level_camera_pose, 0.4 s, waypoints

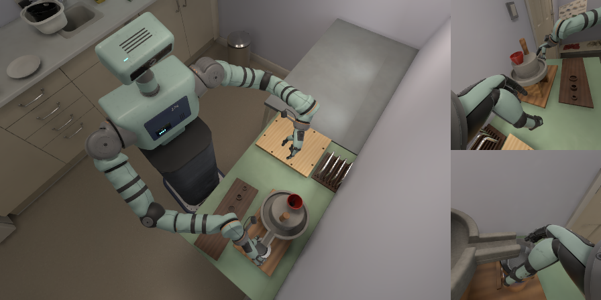R 108 980 31, 52 85 11, 22 -1 -98, 75, tips 13 -6 105, 18 81 105, 3 82 105. L 229 855 409, -40 91 -8, -20 0 98, 34, tips 13 -7 104, 13 -71 105, 6 -36 62. Base. Camera 1876, -3 90 44, 100 4 0
R527745258552585511522499402075t500500500i500500500m500500500 L557714352460591492480500598034t500500500i500500500m500500500 B500500500

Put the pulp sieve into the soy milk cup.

R526749258552584512522500402060t500508502i500494501m500496500
